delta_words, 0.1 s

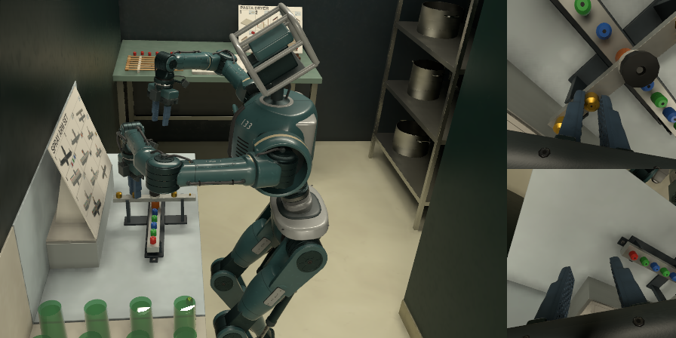R -280 828 1741, -10 99 -12, 76 0 -65, 44. L -313 931 1423, 0 100 0, 66 0 -75, 17. Base. Camera 1043, 3 50 87, 100 -6 0

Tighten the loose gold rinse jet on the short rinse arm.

R right 0 L right 0 cw 28 close 4 B500500500
